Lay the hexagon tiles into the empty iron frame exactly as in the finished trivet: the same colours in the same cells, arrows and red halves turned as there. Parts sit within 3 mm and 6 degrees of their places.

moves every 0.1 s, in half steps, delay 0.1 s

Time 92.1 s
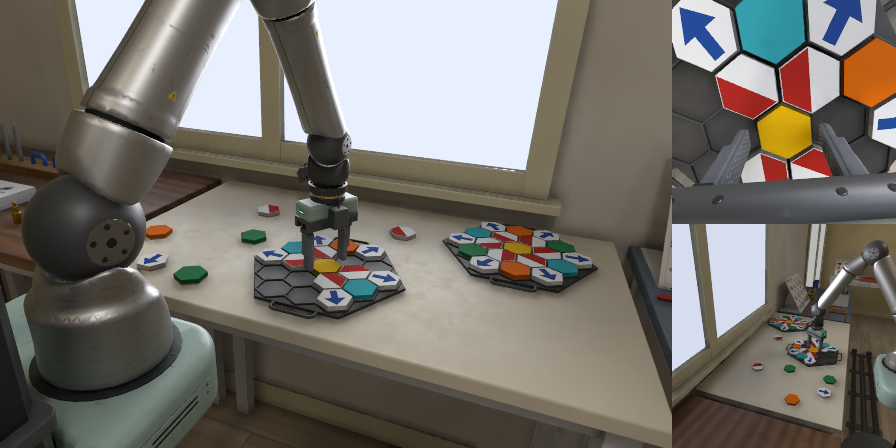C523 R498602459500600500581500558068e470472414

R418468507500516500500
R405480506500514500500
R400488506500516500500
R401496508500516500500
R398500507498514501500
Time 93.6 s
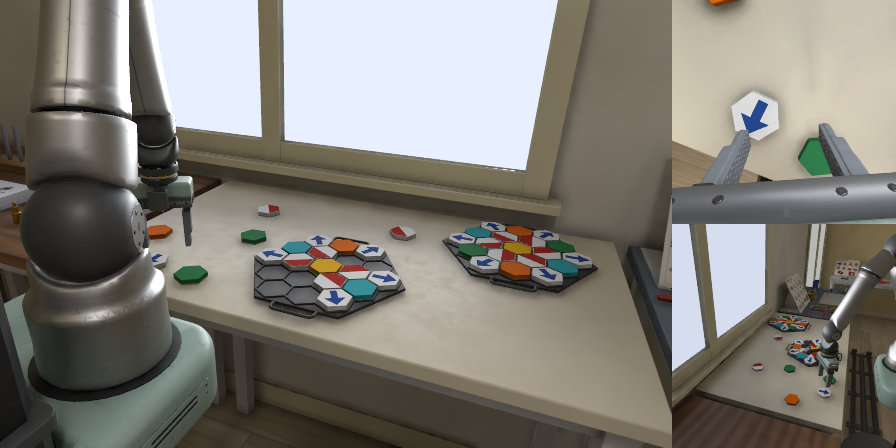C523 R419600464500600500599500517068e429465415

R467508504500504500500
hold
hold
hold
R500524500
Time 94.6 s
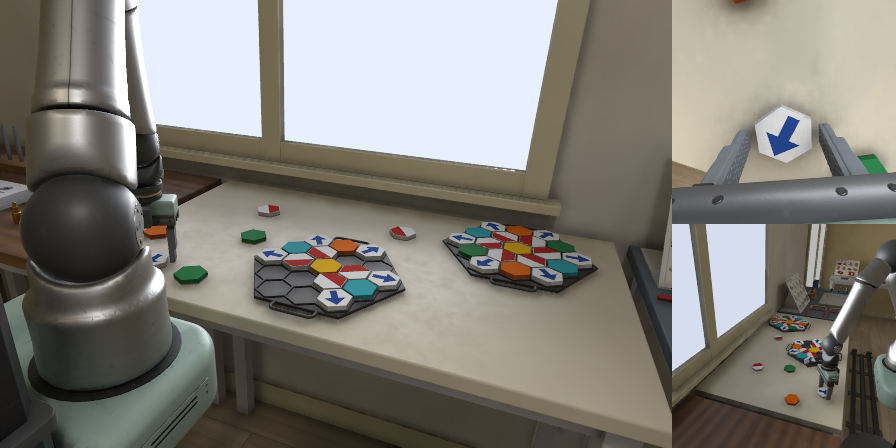C523 R413609465500600500599500514068e423470423

R500500500
R500500500500500500477
hold
hold
hold
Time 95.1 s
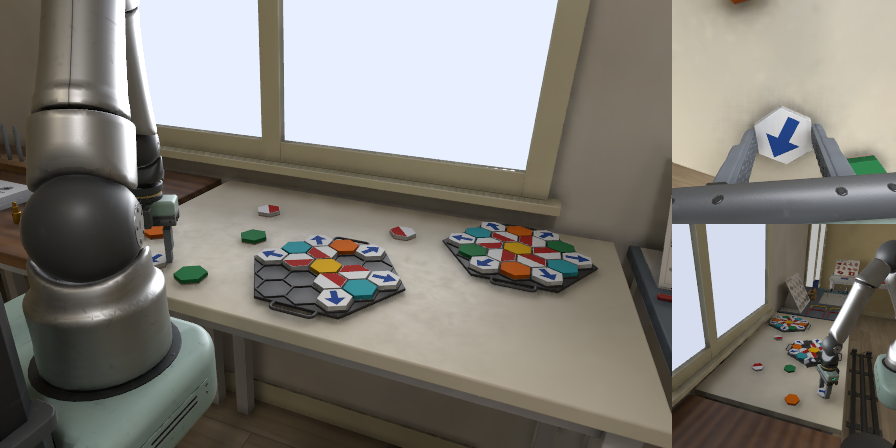C523 R413609465500600500599500514053e423471423

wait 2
R506470498500510500490
R517444493500522500500
R548448479498524501500
R580466469498520501500
R598480464500518500500
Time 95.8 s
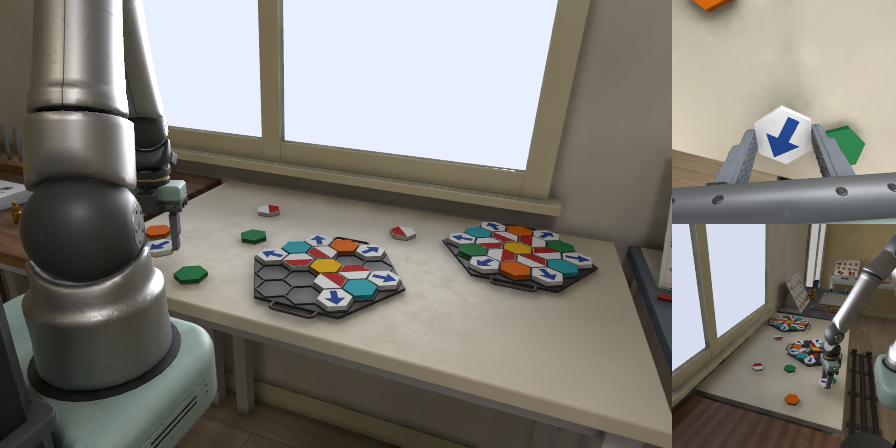C523 R420600462500600500600500500053e427465415

R599488462500520500500
R598496464500520500500
R600500463500518500500
R601502461499518498500
R599504462499520498500
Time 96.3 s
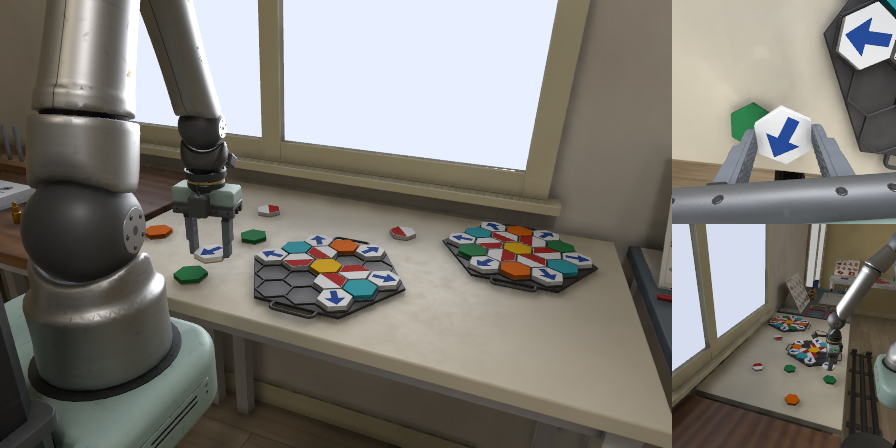C523 R448598451499600500598501482053e438461407

R600508463500520500500
R598512464500518500500
R582512469499516498500
R561510476499512498500
R534506488
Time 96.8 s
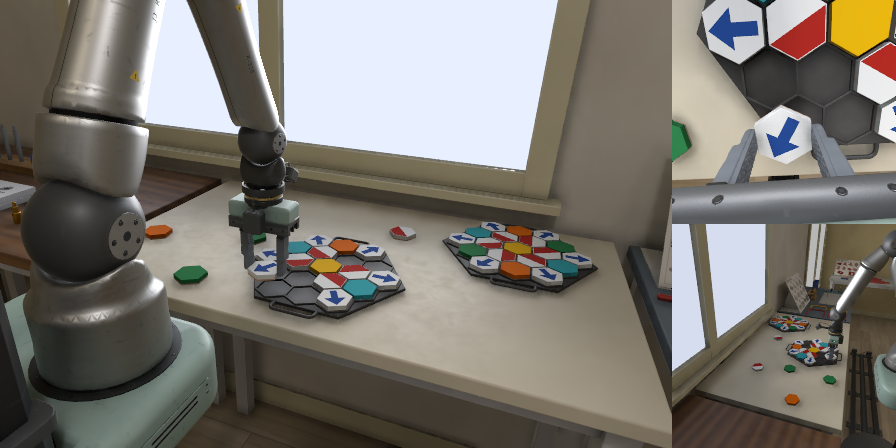C523 R473600442500600500594500465053e449462405

R512502497500502500500
hold
R498500501
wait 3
R498500501
hold
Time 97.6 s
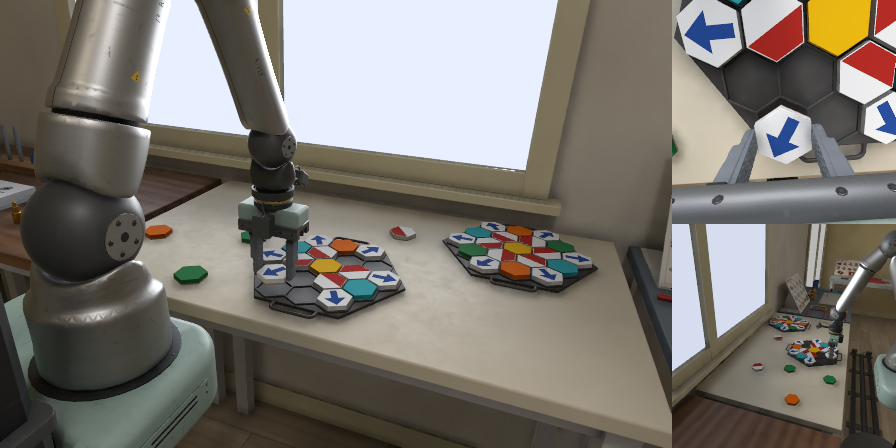C523 R476601441500600500593500464053e452462406

hold
hold
R499518498
R497532499
R498528501
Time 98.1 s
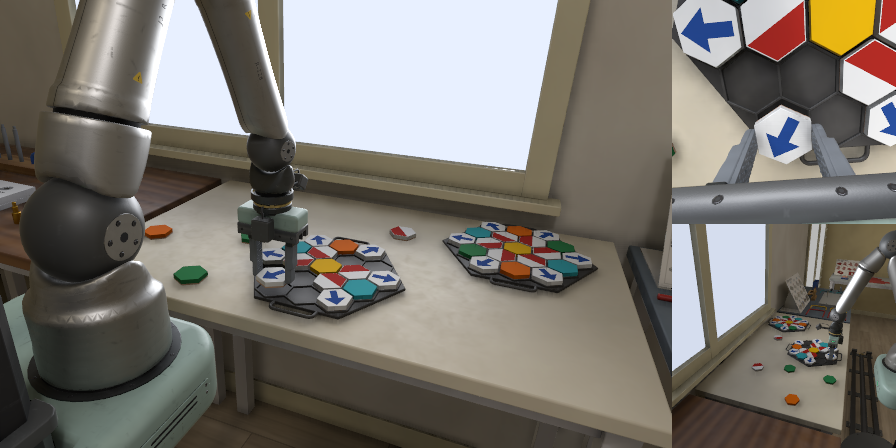C523 R475604440500600500593500464053e452463407

R500516500500500500515
hold
R500502500
hold
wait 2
R494472501
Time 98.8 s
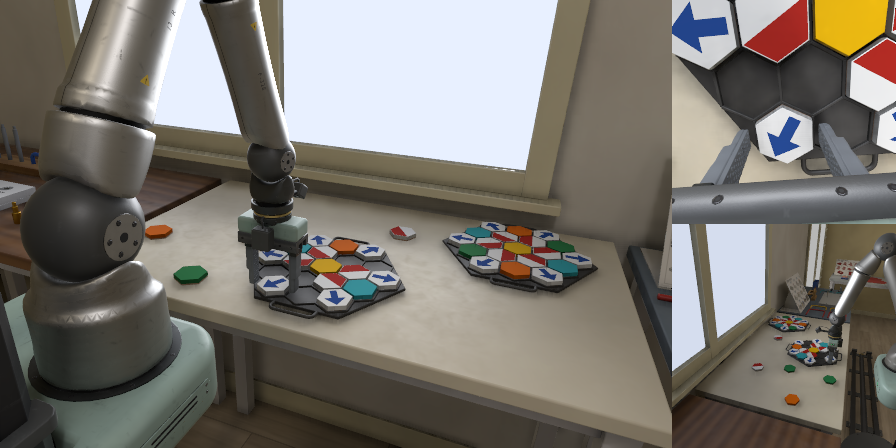C523 R475607441500600500593500464068e454465411

R483446505500498500500
R449452513
R419474524500498500500
R403492529499496498500
R401502528500496500500
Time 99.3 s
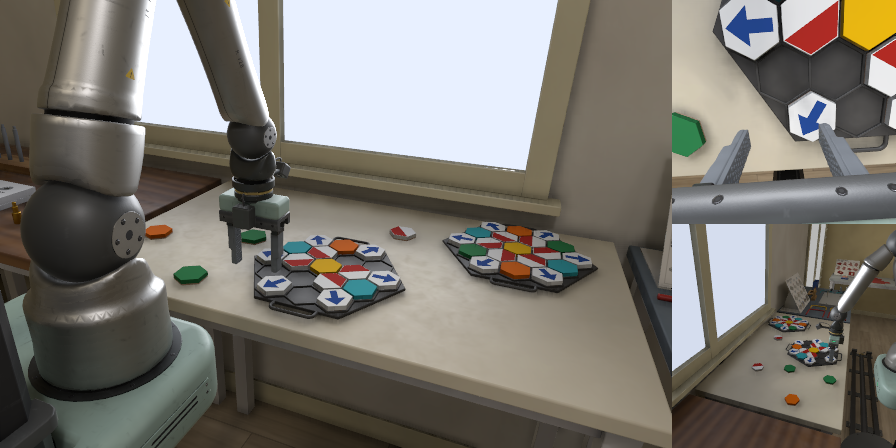C523 R465598444500600500594500465068e445460403

R401512528
R405518528500498500500
R419518524500496500500
R438514518
R467506510
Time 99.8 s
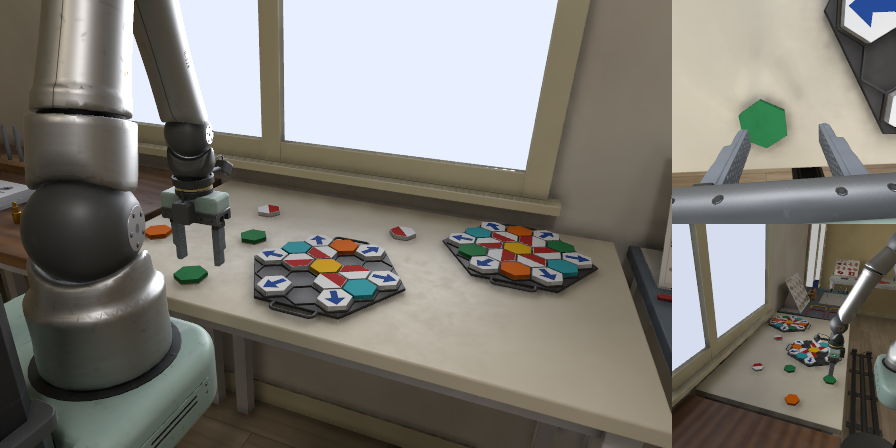C523 R439601451501600500595499468068e434462409

hold
R500500500
hold
R500504500
R502524499
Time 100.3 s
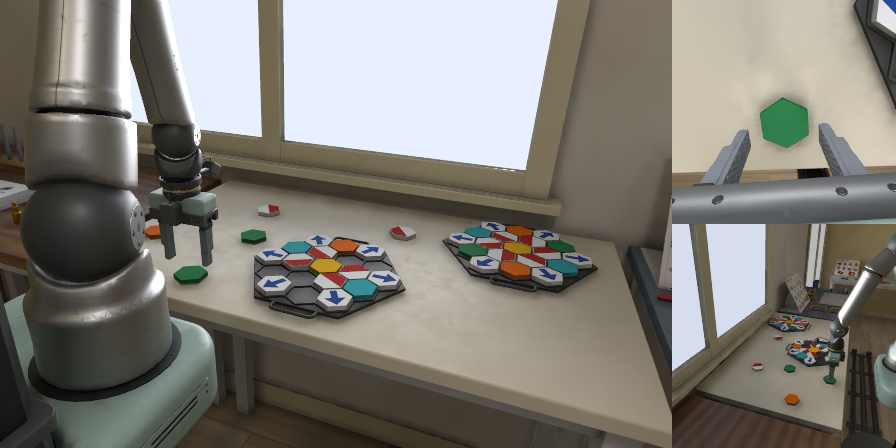C523 R435602452500600500595500468068e432463410

R502542499
R500536500
R500520500
R500508500
hold
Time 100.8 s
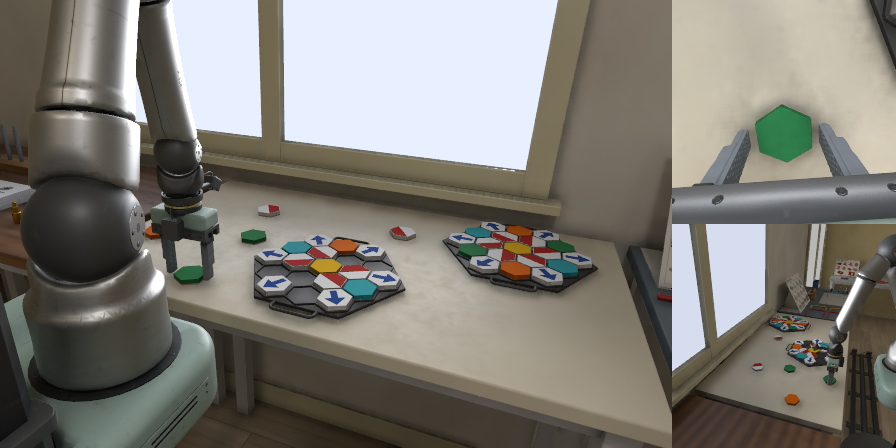C523 R435609452500600500595500468068e433467418

hold
R500500500500500500477
hold
hold
hold
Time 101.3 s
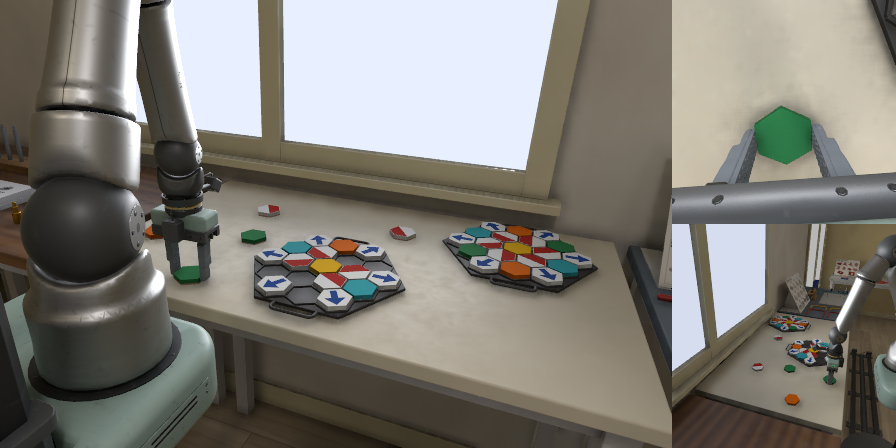C523 R435609452500600500595500468053e433467418

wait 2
R506470499
R518444501500502500500
R547450503
R577470506500504500500
R590486507
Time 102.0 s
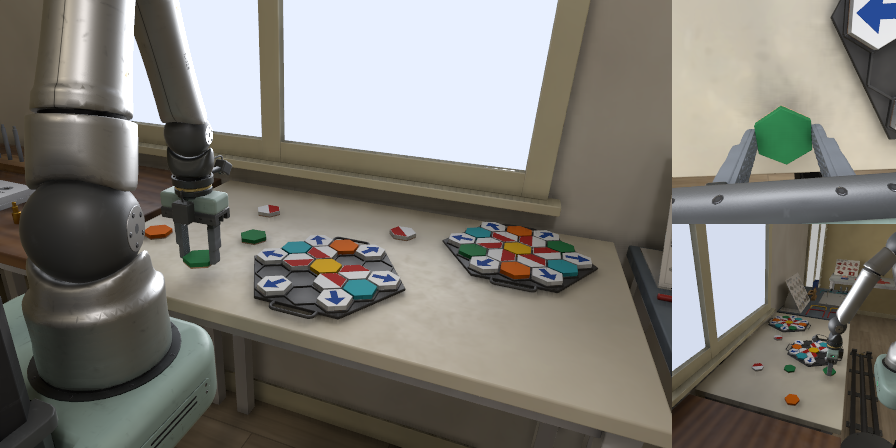C523 R442600453500600500594500467053e435462410

R592496506500502500500
R595504509500504500500
R592508506
R576508504500502500500e528512520
R558508503499502498500e521512517
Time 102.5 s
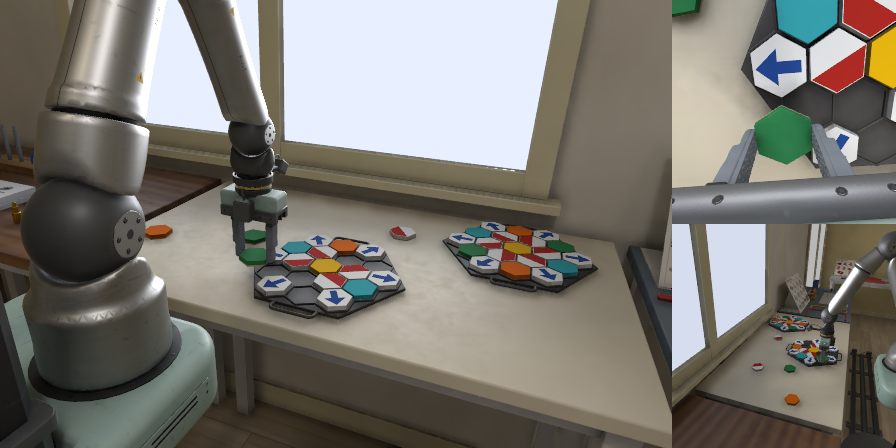C523 R467600454499600500593501464053e447464411

R532506504e513508510
hold
hold
hold
R500518500
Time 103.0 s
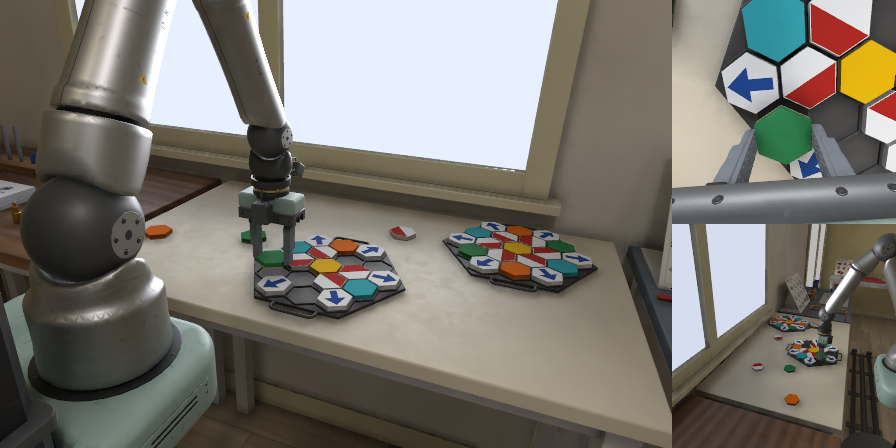C523 R473601455500600500593500464053e450466414

R500532500500502500500
R500528500
R499516498501500502515
hold
R500502500500500500500
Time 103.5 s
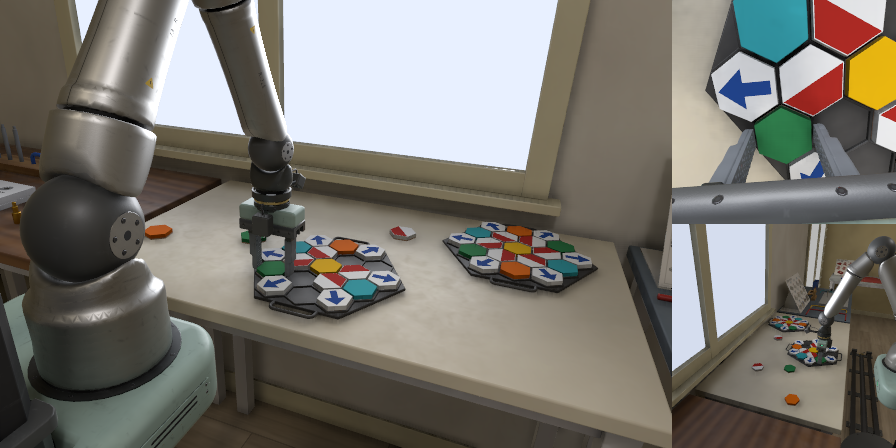C523 R473607455499600500593500463068e452468418

hold
hold
hold
R495470504500512500500
R485444511500522500500
R458448525500526500500
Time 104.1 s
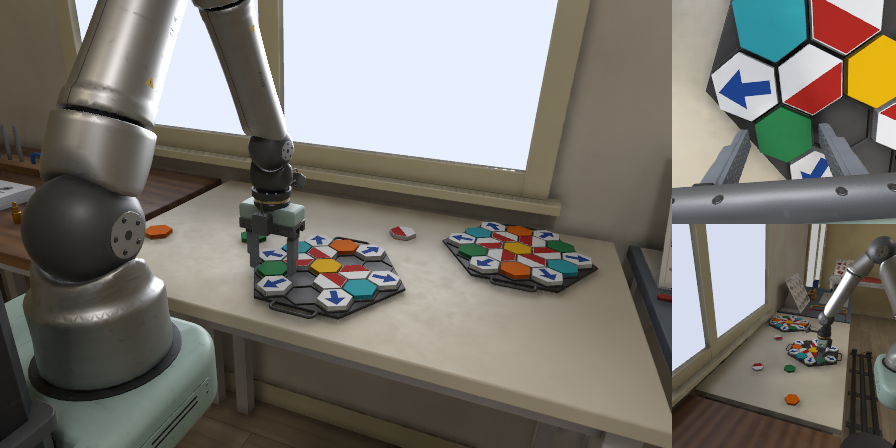C523 R473605455500600500591500459068e451467416

R433468542500526500500
R422482551500526500500
R418488553500526500500
R418496553500526500500
R416500554500526500500
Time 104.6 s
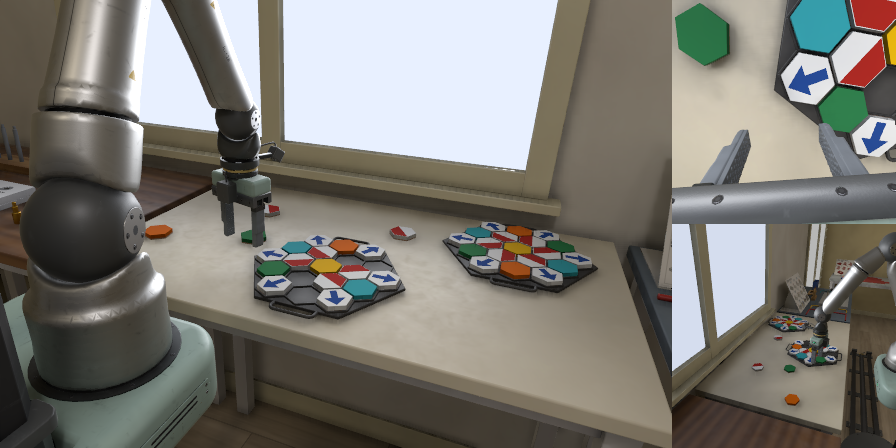C523 R456596466500600500578500438068e438465415

R416502554500526500500
R418504553500526500500
R417506551500526500500
R418508553501526502500
R418510553501526502500
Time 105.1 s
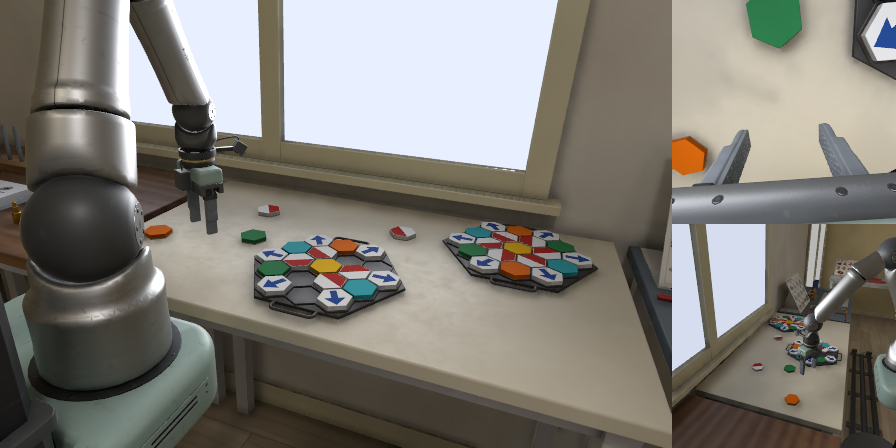C523 R433596481500600499561499420068e425470422

R418510553502524499500
R418512553502524499500
R422516551500526500500
R433516542500522500500
R448514531501516502500
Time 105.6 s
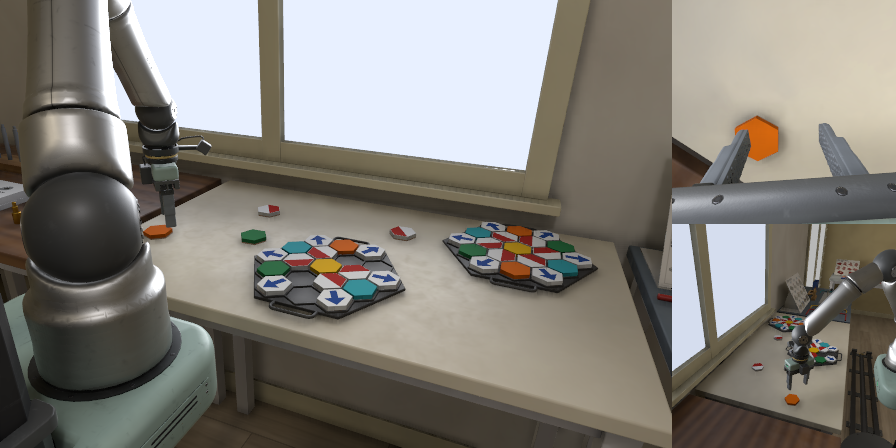C523 R410600496500600499539499408068e412479430

R473508518501508502500
hold
hold
hold
hold
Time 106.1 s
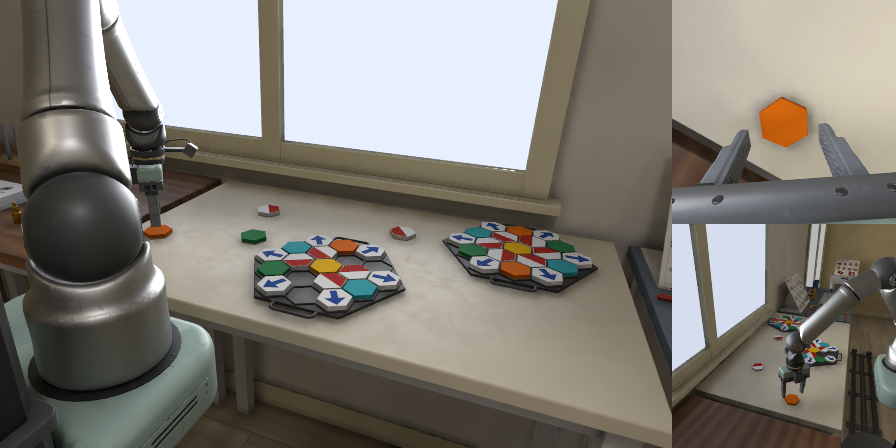C523 R403602500500600500532500405068e408482433

R500500500
R500512500
R500536500
R500542500
R500528500
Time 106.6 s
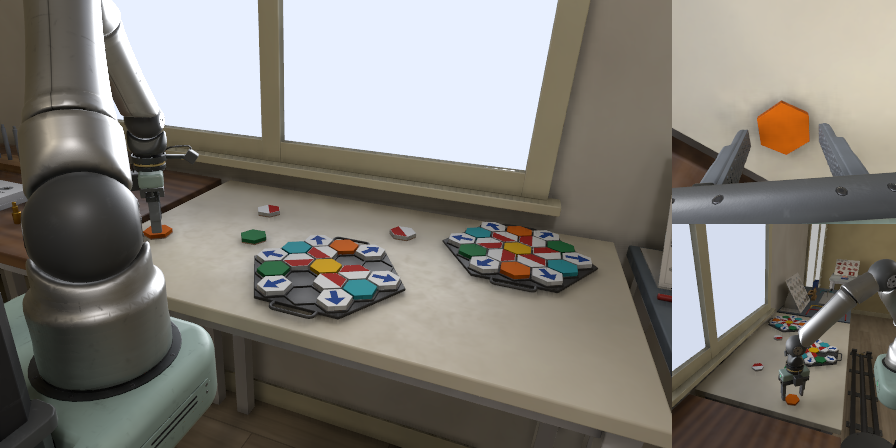C523 R403607500500600499533500405068e407484435

R500512500502500499500
hold
hold
R500500500500500500477
hold
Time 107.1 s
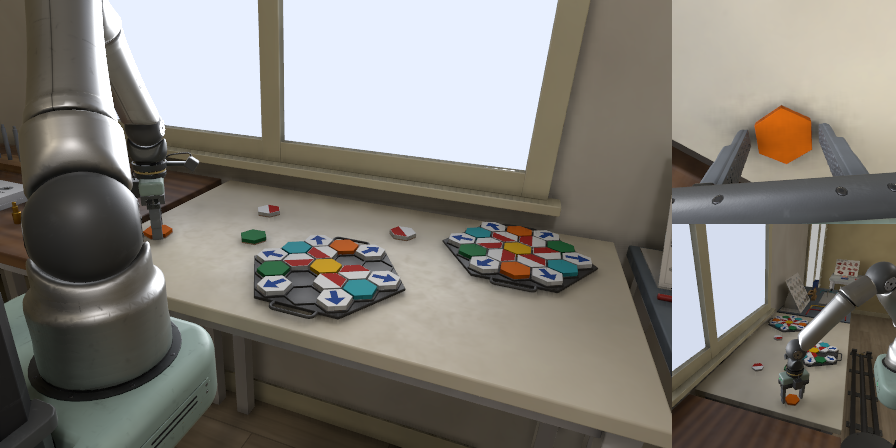C523 R403609500500600500532500405068e407486436

hold
hold
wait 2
R505472496500504500500
R513444490500508500500
R539444470500508500500
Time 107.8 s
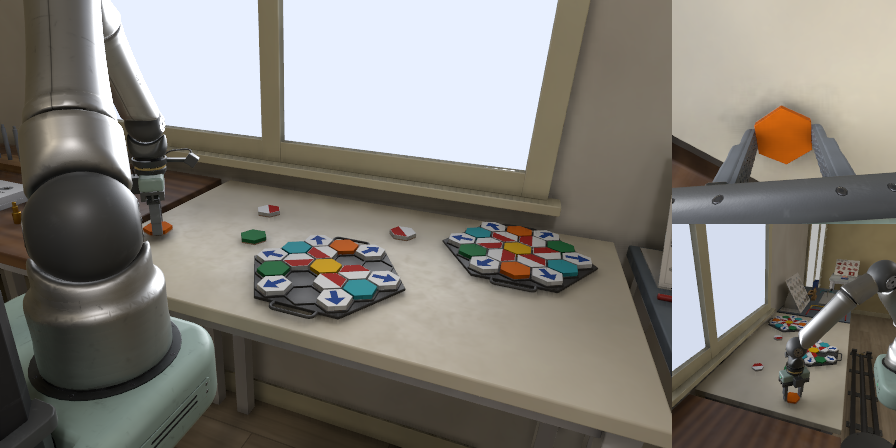C523 R404605499500600500531500405053e407485435

R564462452
R577476442498504501500
R579484440498504501500
R579490440500504500500
R581492441500504500500
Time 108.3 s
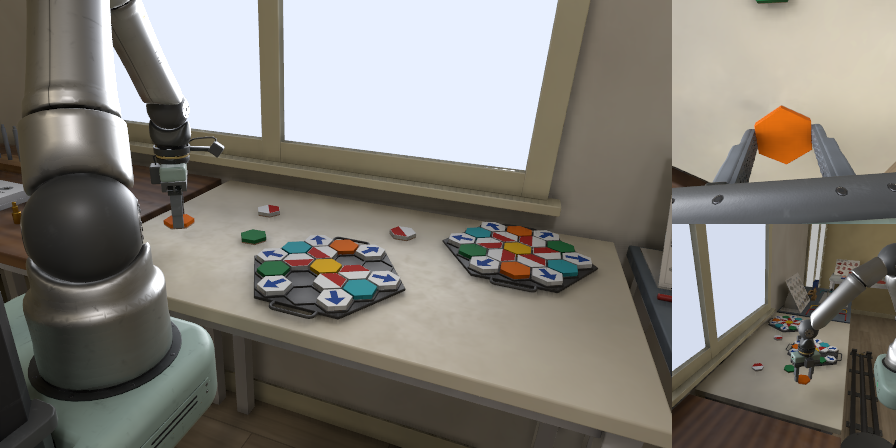C523 R423597486499600500526500403053e416473425

R581494441499504498500
R580498439499504498500
R579500440500504500500
R580500439500504500500
R580500439
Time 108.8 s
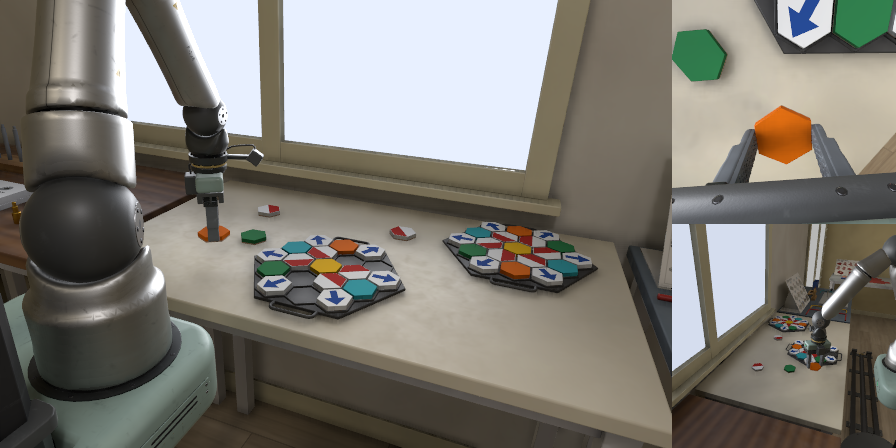C523 R445596469500600501522501402053e428466416

R580502439497504499500
R579504442
R579506442500504500500
R580506439
R580508439500504500500
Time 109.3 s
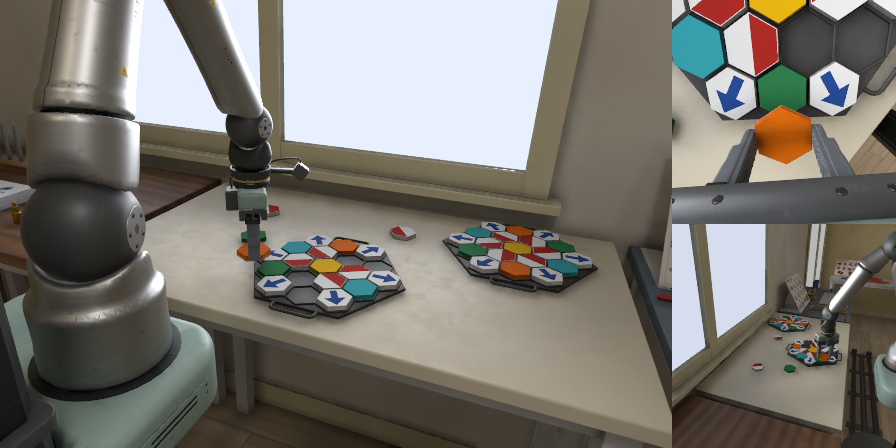C523 R467597452500600500519500402053e439463411

R579510440499506498500
R577514442
R565514450500502500500
R549514463500502500500
R526508480
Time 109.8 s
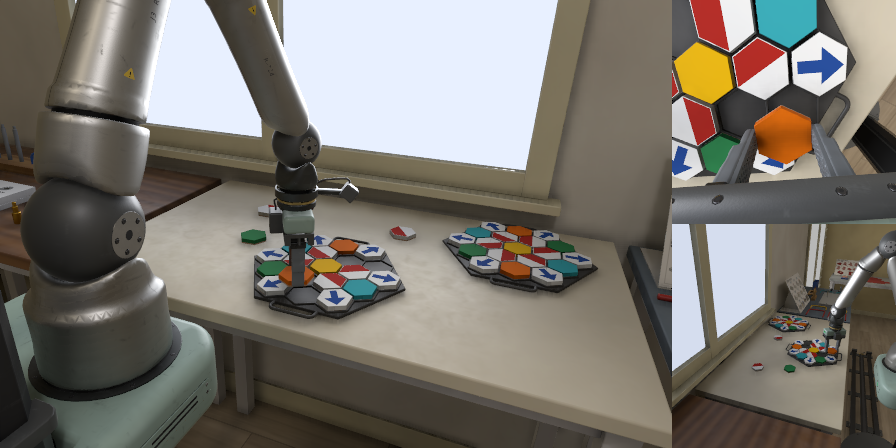C523 R487600437500600501516501401053e450463408

hold
hold
hold
R501518502
R501534502
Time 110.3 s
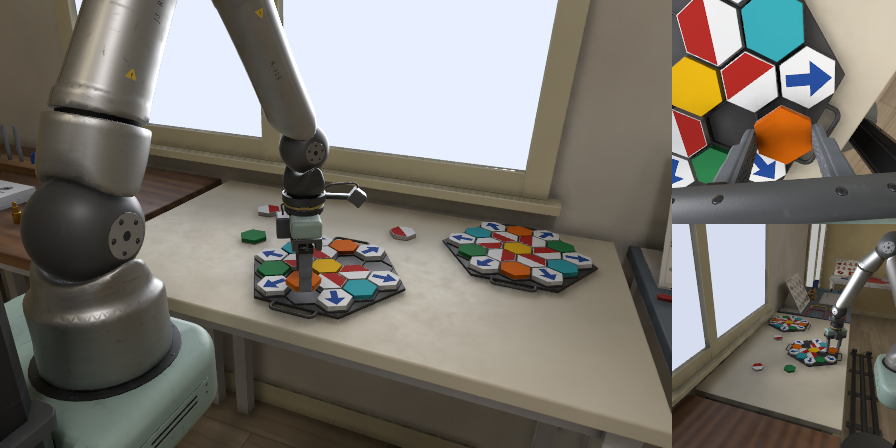C523 R489601435500600500515500401053e453464408

R498528501
R497514499500502500515
R500506500
hold
hold
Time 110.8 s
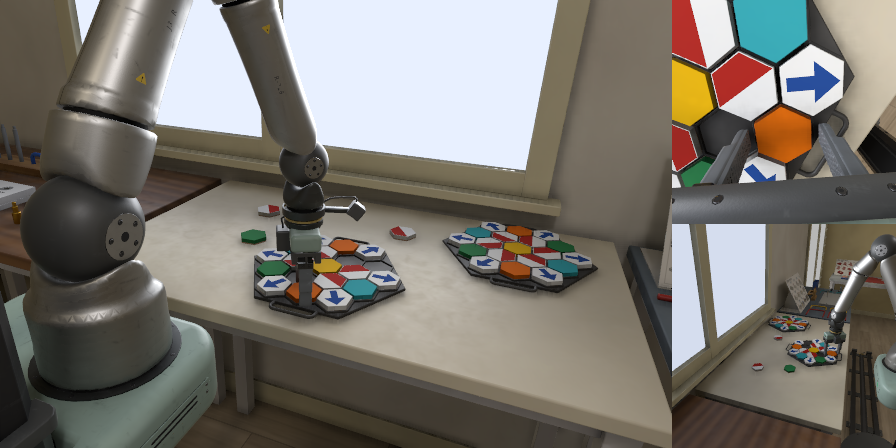C523 R489607435500600500514500401068e456467413

hold
hold
R498472505500488500500
R492444517500478500500
R474448546500476500500
R458468579498476501500e459498511
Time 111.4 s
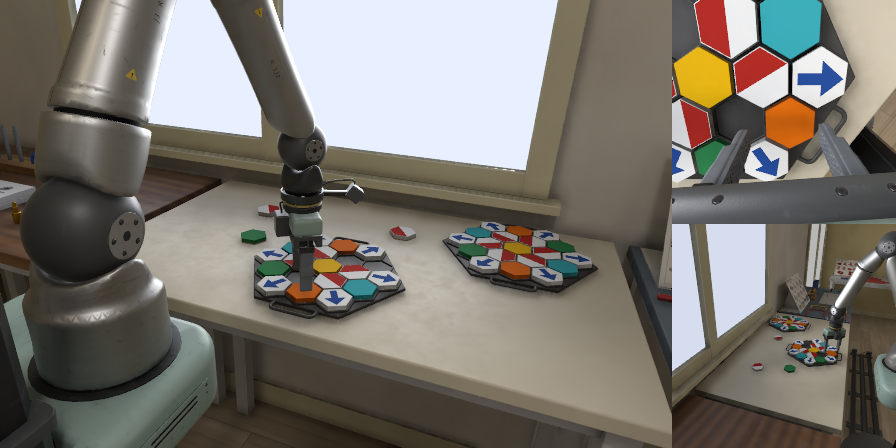C523 R488599438500600501525500403068e452464409

R451484598498476501500e463510531
R449494598500478500500e473516538
R451502598500478500500e478520544
R449506598500476500500
R449508598503476501500
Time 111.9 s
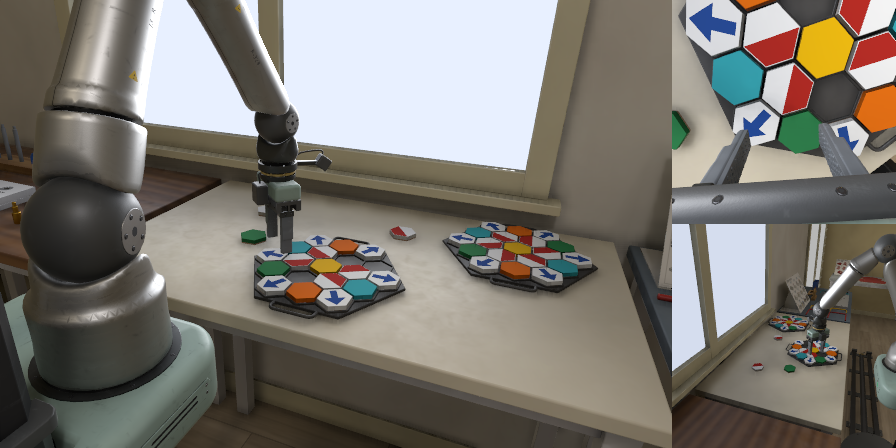C523 R474596464500600499546499411068e443466417

R449510598503478501500
R451514598500478500500
R452518595500478500500
R458518579503482501500
R469514559503486501500
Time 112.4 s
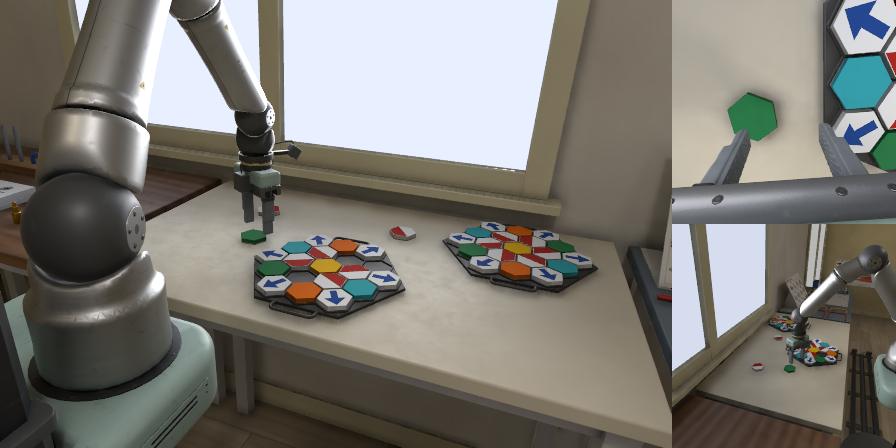C523 R460600491500600499564499423068e438476431

R484508533500492500500
hold
R500500500
hold
R500504500
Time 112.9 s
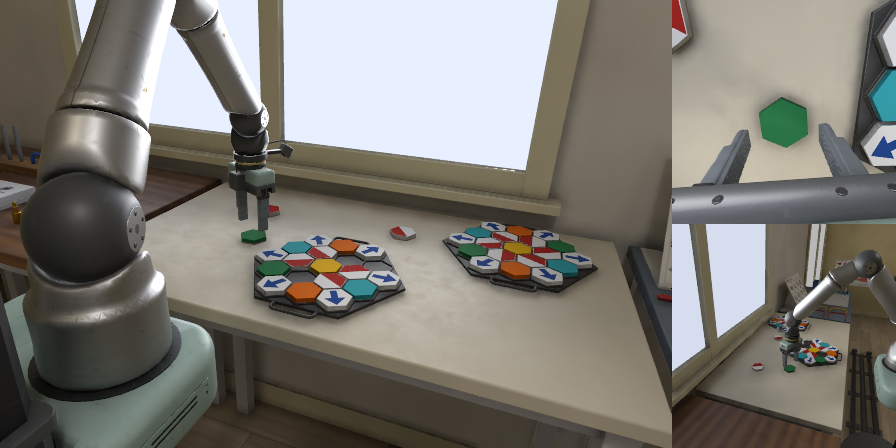C523 R457602497500600500567500426068e437480436

R502522499
R502542499
R500538500
R500520500
R500508500
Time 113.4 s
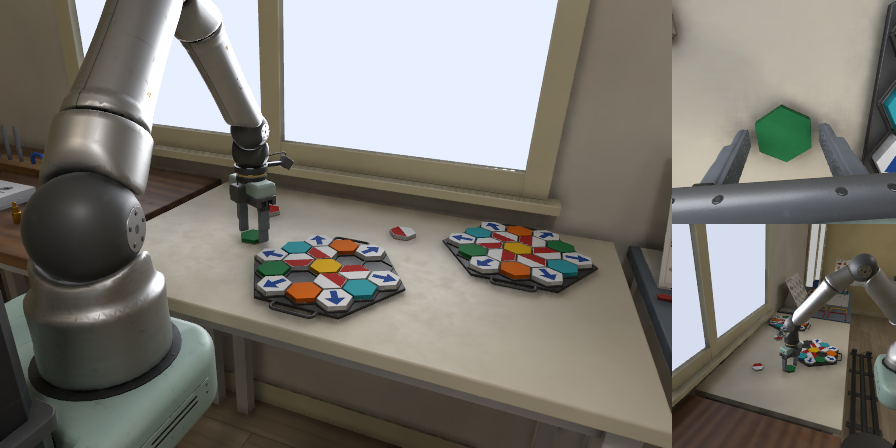C523 R457609497500600500567500426068e438483439

hold
R500500500
R500498500502500499477
hold
hold
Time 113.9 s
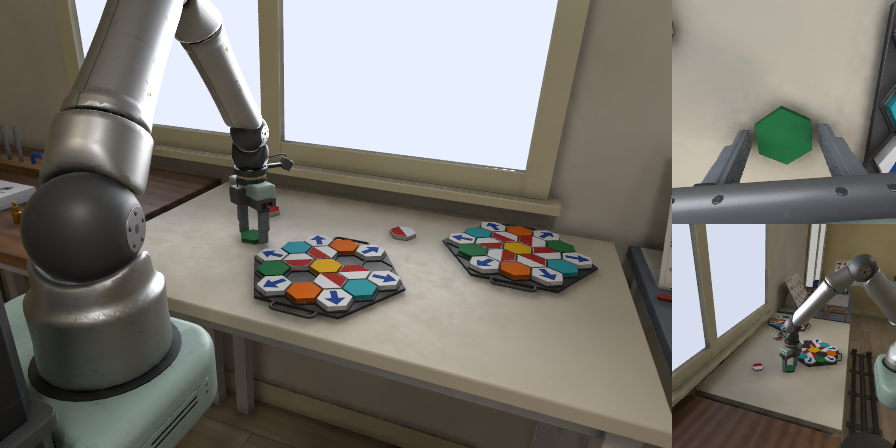C523 R457609497500600500567500426053e438483439

hold
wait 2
R505472496498490501500
R516446491498480501500
R544446476500480500500
R571464463500484500500
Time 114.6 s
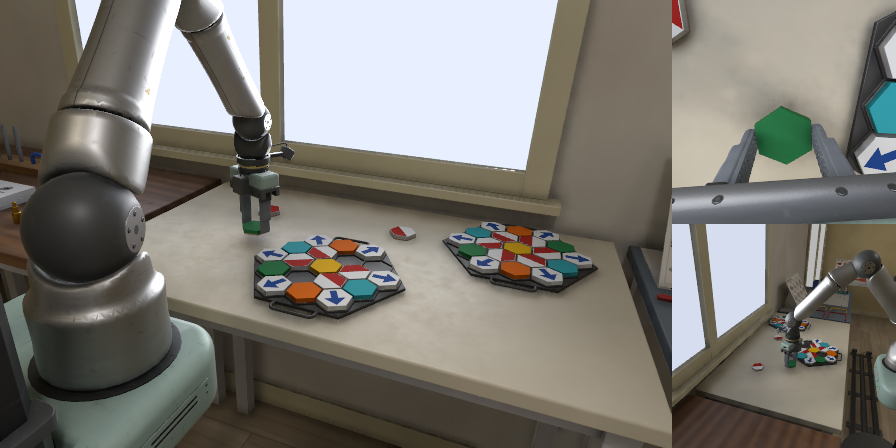C523 R460602496500600500574500433053e439480436

R586478456500486500500
R589488453500486500500
R589494453500486500500
R589496453500486500500
R589500455500486500500
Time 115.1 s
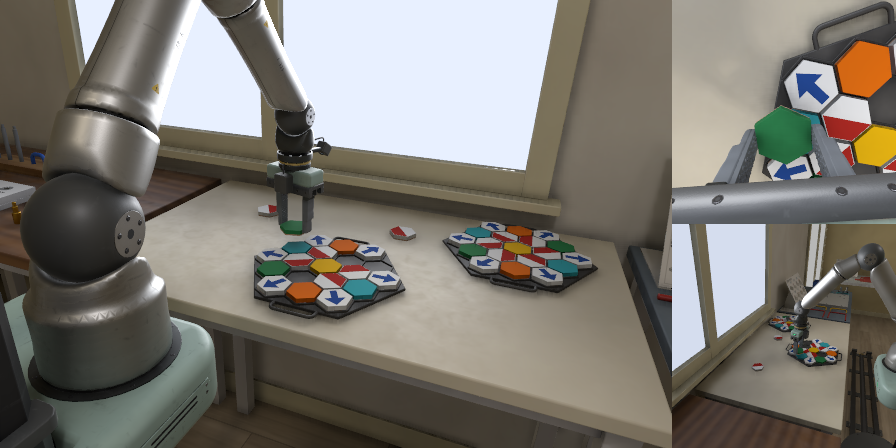C523 R484597483500600500583500444053e451475428

R589502455500486500500
R589504455499486498500
R587506454499486498500
R587510454500486500500
R585512454500486500500
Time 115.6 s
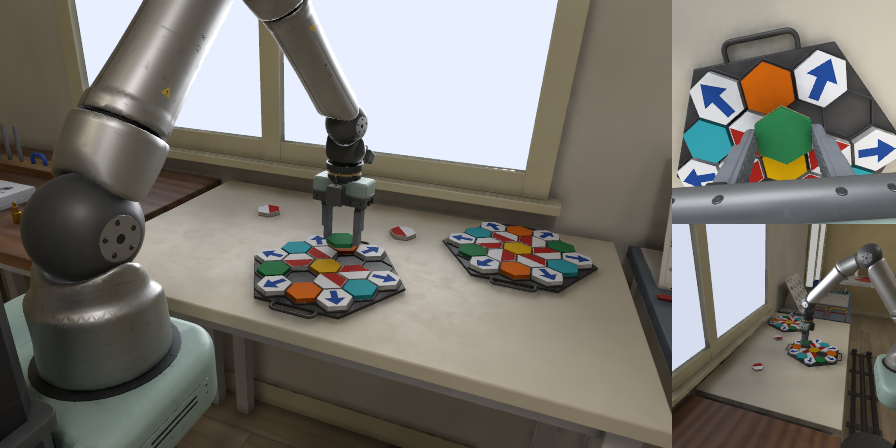C523 R508598470500600500590500456053e465475423

R573512462500488500500
R555510472500492500500
R530506485
R509500496499498498500
hold
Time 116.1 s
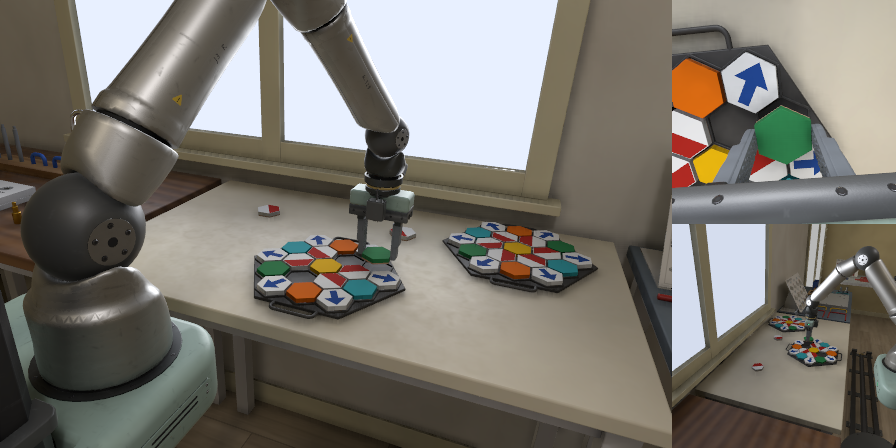C523 R523601462500600500593500463053e476478420

R500500500500500500500
R500500500
R500502500
R500518500
R500532500
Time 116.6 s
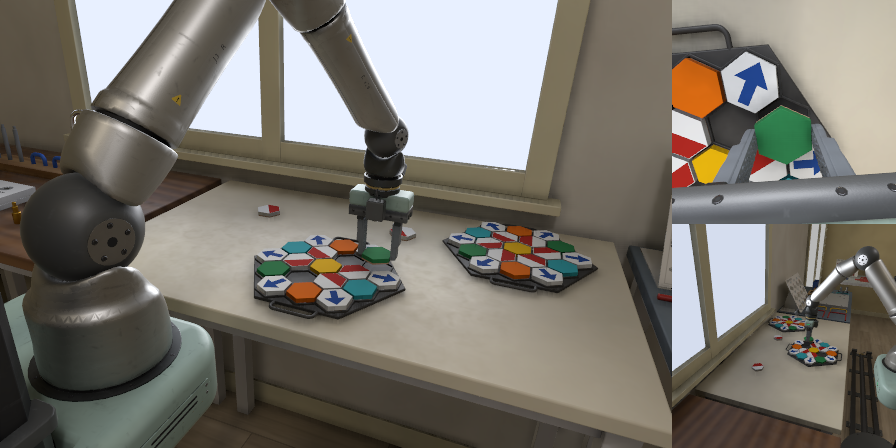C523 R523602462500600500593500463053e476478420

R500528500500502500500
R500516500500502500515
hold
hold
hold
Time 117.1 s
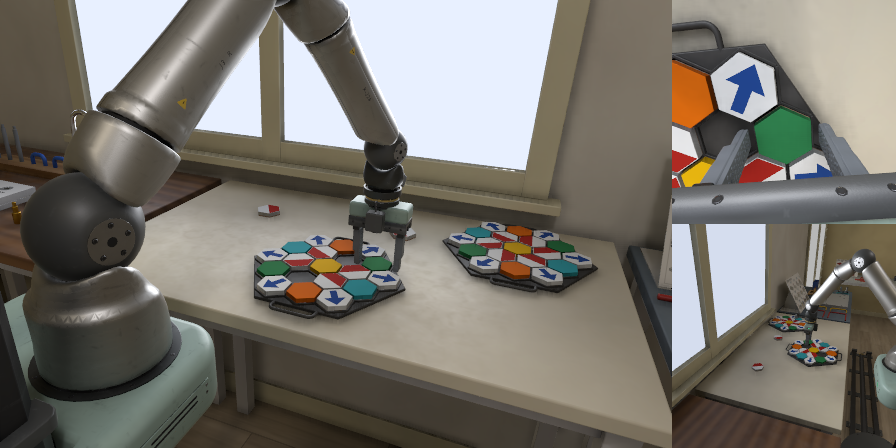C523 R523607462500600500593500463068e478481422

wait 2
R502472506500488500500
R507446517500478500500
R518450542500474500500
R528472571500472500500
R535490585500470500500
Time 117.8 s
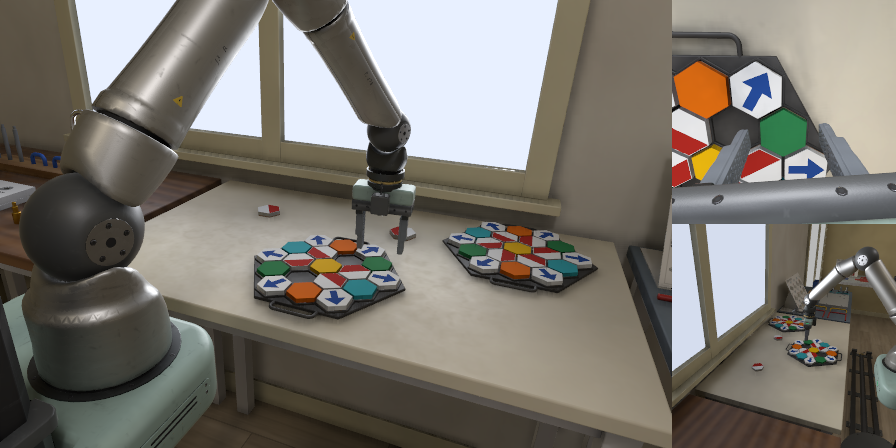C523 R525598467500600500597500475068e477479420

R536498587500472500500
R537506586500472500500
R536512587502472499500
R535514585502472499500
R534516583500474500500
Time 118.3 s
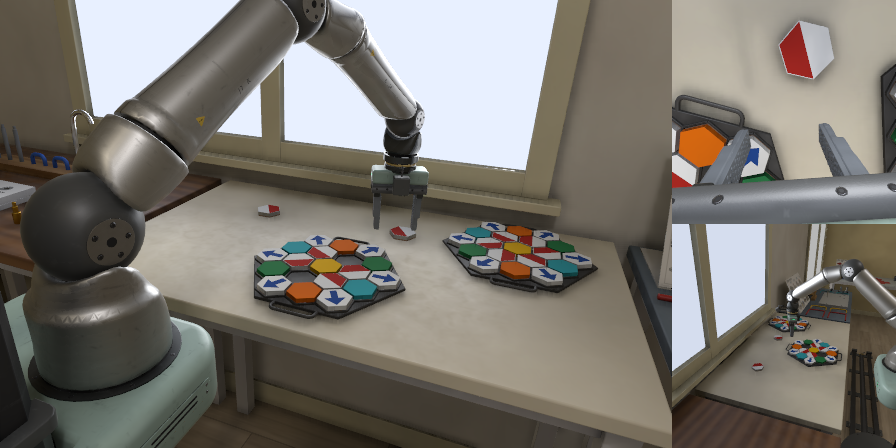C523 R535598491500600500600500503068e484494431

R529516572500478500500
R523514553502482499500
R513506529502490499500
hold
hold
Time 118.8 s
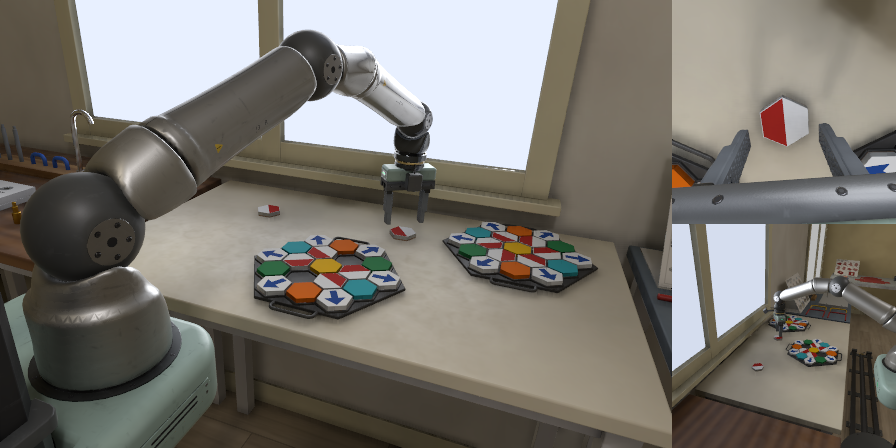C523 R542602507500600499598501521068e490513440

hold
hold
hold
R502500499
hold
R502500499
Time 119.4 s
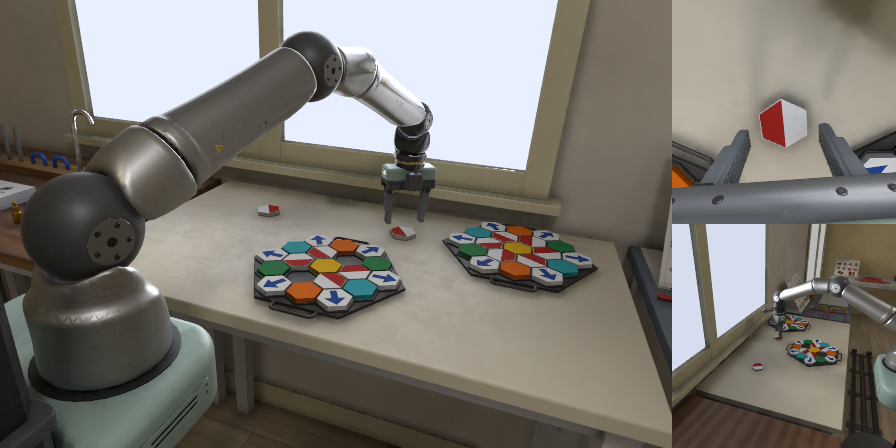C523 R542602507500600500598500521068e490513440

hold
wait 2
R498520501
R498536501
R498534501
R501518502
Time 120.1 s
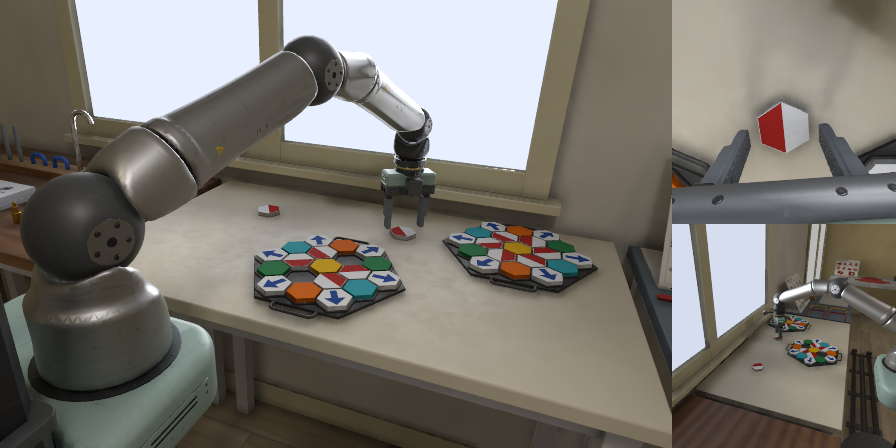C523 R542606507500600500598500521068e491515440

R500508500
hold
hold
R500500500500500500477
hold
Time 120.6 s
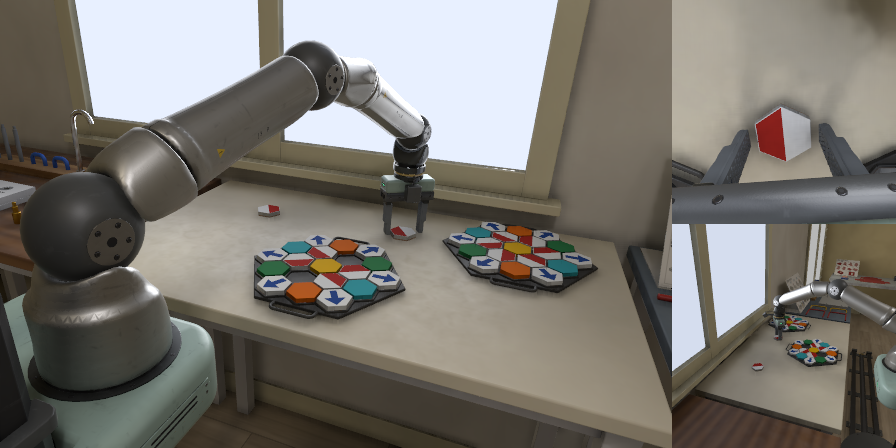C523 R542608507500600500598500521068e491516441

hold
hold
hold
hold
R496470495500510500490
R490444487500522500500
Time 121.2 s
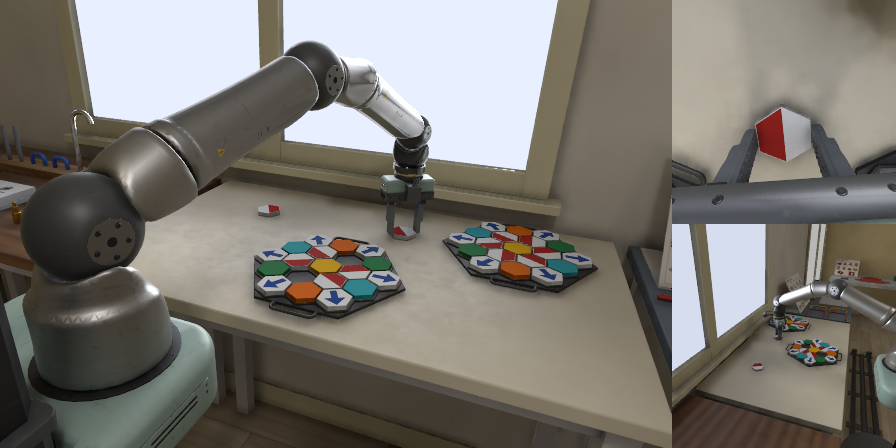C523 R542608507500600500598500520053e491516441

R470446461500526500500e467420479
R451468436500528500500
R440480426500528500500
R439490424500528500500
R439498424498528501500
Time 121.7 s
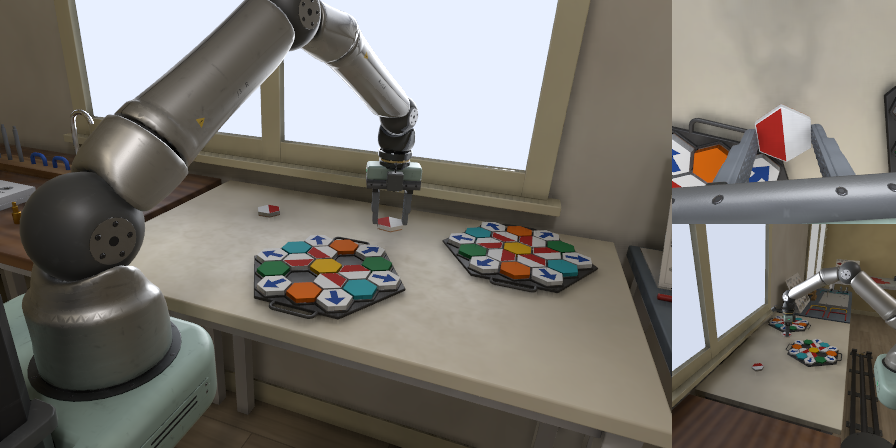C523 R530597493500600501600500495053e482495434

R436502423498526501500
R438506422498526501500
R440510426498526501500
R449512437500524500500
R461510451500518500500
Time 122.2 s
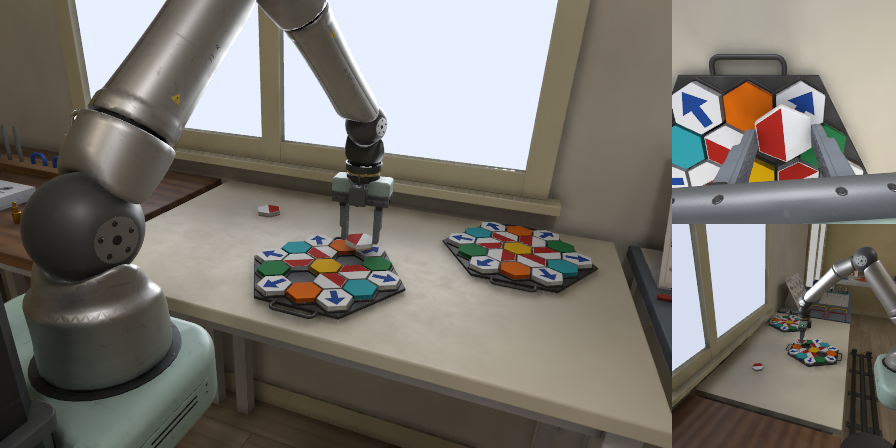C523 R514599472500600500595500469053e471479424

R480504474
R494500492499502503500
hold
R500500500500500500500
hold
